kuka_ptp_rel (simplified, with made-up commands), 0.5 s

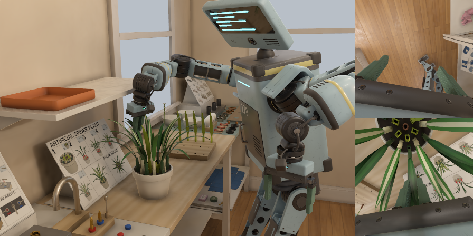R joints 114 17 -105 81 -89 87 -69, 545 -113 273, 16 -19 -97, 75 66 0, 16. L joints 56 133 -73 136 98 -57 45, 137 524 227, -1 2 -100, 63 -78 -2, 110. Torso joints 504. Base. Camera 517 1375 686, -9 -97 -24, -99 10 -2

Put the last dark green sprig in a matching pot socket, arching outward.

R: PTP_REL {A1 -2.29, A2 0.09, A3 -1.10, A4 0.68, A5 -1.93, A6 -2.08, A7 1.20}
R: GRIP(9.1)
